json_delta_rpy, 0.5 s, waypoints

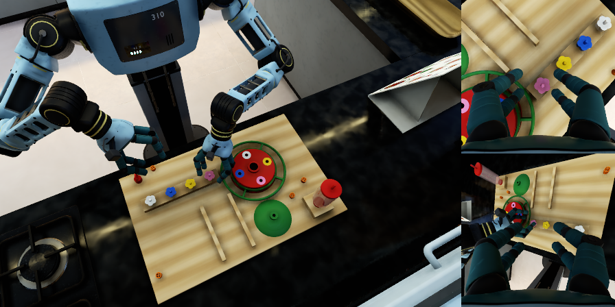R 445 -119 252, 36 47 -81, 13 -88 -45, 46, tips 19 -31 131, 19 31 131, -19 31 131, -19 -31 131. L 470 25 79, 33 -38 -86, -71 -71 4, 46, tips 19 31 131, 19 -31 131, -19 -31 131, -19 31 131. Base. Camera 805 -77 880, -41 20 -89, 42 91 1

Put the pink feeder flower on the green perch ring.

{"right": {"position": {"x": -0.3, "y": -1.1, "z": 0.7}, "rotation": {"roll": -0.2, "pitch": 0.2, "yaw": 0.1}, "grip": 0.42, "thumb": {"thumb_x": 0.0, "thumb_y": -0.2, "thumb_z": 0.0}, "index": {"index_x": 0.0, "index_y": 0.3, "index_z": 0.0}, "middle": {"middle_x": 0.0, "middle_y": 0.3, "middle_z": 0.0}, "ring": {"ring_x": 0.0, "ring_y": -0.3, "ring_z": 0.0}}, "left": {"position": {"x": -2.4, "y": -18.6, "z": -10.1}, "rotation": {"roll": 2.2, "pitch": -1.5, "yaw": -4.5}, "thumb": {"thumb_x": 0.0, "thumb_y": 0.2, "thumb_z": 0.0}, "index": {"index_x": 0.0, "index_y": -0.3, "index_z": 0.0}, "middle": {"middle_x": 0.0, "middle_y": 0.1, "middle_z": 0.1}, "ring": {"ring_x": 0.0, "ring_y": 0.3, "ring_z": 0.0}}, "base": {"forward": -0.1, "left": 0.0, "turn_left": 0.0}}
